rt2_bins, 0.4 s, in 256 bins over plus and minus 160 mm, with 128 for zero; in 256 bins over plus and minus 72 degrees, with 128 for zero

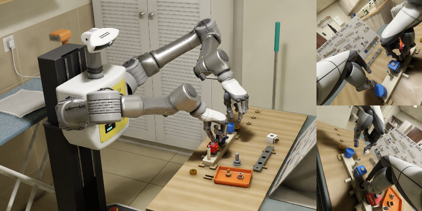R 598 -20 81, 5 4 -100, 82 57 6, 0, tips 17 40 134, 18 58 135, 7 48 68, -11 46 60. L 622 105 121, 4 -2 -100, -90 42 -4, 13, tips 15 -30 135, 16 -71 136, 7 -47 80, -11 -43 71. Base. Camera 1184 -1477 954, -45 79 -42, 88 47 -6

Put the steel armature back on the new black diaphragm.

0 128 128 126 128 128 128 255 128 128 128 128 128 128 128 128 128 128 128 128 128 128 128 128 128 128 225 128 128 128 128 128 128 128 128 128 128 128 128 128 128 128
